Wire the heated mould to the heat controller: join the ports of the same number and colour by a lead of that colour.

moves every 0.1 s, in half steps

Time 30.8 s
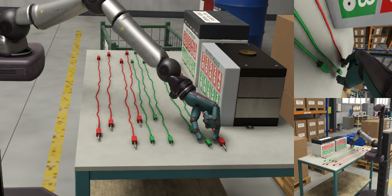C521 R549642544503573432600500505015t515525624i515567625m507543573r491540565l478539559e459557621

Rl500500501
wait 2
R497486500500492500500t500502500i500498500
R494472500500484500500t501508498i501492498m500500498r500501499l500500499
R493456499500474500500t500503500i500497500m501500500r500501500l501500500
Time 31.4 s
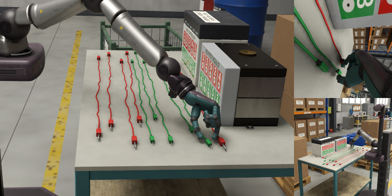C521 R549641544505573432600500508012t515527624i516566625m506543574r491540565l479539559e457555619

R493448499500468500500t501509498i501491498m500500498r499501499l500500498
R496456499498468499500t499500500i499500500m500500501r499500501l500500501
R497466497500474497500t499497501i499503501m500500501
R498482499501484498500
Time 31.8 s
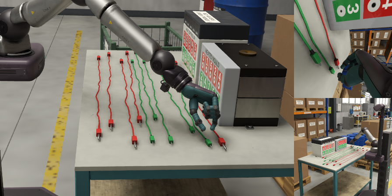C521 R548634544517573434597500525007t515531623i516563624m506543573r490540565l479539559e447547604

Rr500500501
R499496502500496500500
hold
hold
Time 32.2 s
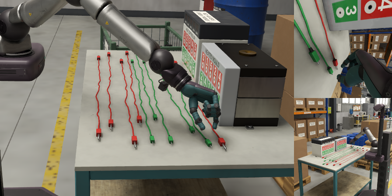C521 R549633544519573435596500528012t515528624i515566626m507543574r490540566l478539560e445547600

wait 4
R497498503
hold
hold
R499496502
hold
hold
R500518503500494500500
R500538503500490500500
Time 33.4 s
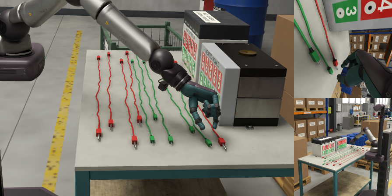C521 R549634544520573435596500529012t515528624i515566626m507543574r490540566l478539560e444547600

R500550503500490500500
R500544500
R499528502
hold
